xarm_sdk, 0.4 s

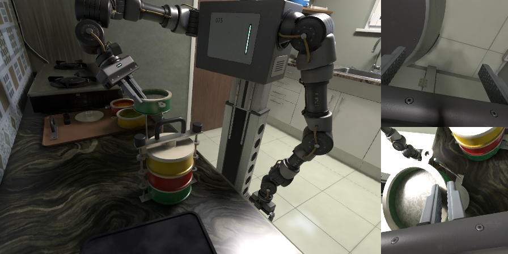R 534 -24 1072, -35 54 -77, 94 24 -26, 10. L 72 274 423, 9 0 -100, 21 98 2, 110. Base. Camera 844 479 1287, -65 -60 -47, -70 71 6
right.set_servo_cartesian([533.6, -24.3, 1071.8, -161.5, -36.2, 93.2])
right.set_gripper_position(79)
left.set_servo_cartesian([72.3, 274.5, 423.4, 179.0, 5.3, 167.6])
left.set_gripper_position(850)
base.move(0.0, 0.0, 0.0)

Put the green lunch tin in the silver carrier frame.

right.set_servo_cartesian([532.9, -25.3, 1046.8, -161.3, -35.8, 93.1])
right.set_gripper_position(3)
left.set_servo_cartesian([72.1, 274.5, 423.5, 179.0, 5.3, 167.6])
